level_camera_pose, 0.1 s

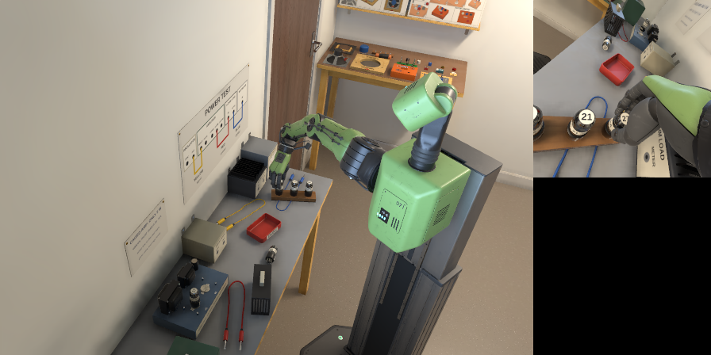R 110 1226 1490, 0 100 0, -50 0 -86, 23, tips 15 27 124, 24 64 126, 6 64 125, -10 40 64. Base. Camera 1300, 3 63 78, 100 -4 0
R527807623500600500450500414023t500500500i500500500m500500500r500500500 B500500500

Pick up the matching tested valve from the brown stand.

R527806623500600499450499413008t501513497i499494499m500496498r500500497
